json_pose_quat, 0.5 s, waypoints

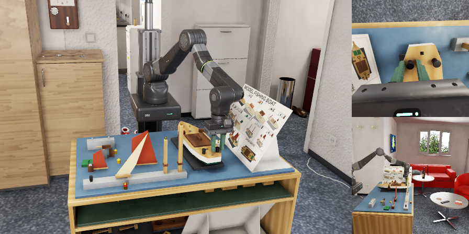R 748 121 109, 0 0 -100, 7 -100 0, 28. Base. Camera 1912 -375 713, -90 24 -35, 25 97 3
{"arm": {"position": [0.748, 0.121, 0.109], "rotation": [0.002, -0.999, -0.034, 0.000], "gripper": 0.028}, "base": [0.000, 0.000, 0.000]}

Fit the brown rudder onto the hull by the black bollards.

{"arm": {"position": [0.722, 0.103, 0.147], "rotation": [-0.001, -0.997, -0.079, 0.007]}}
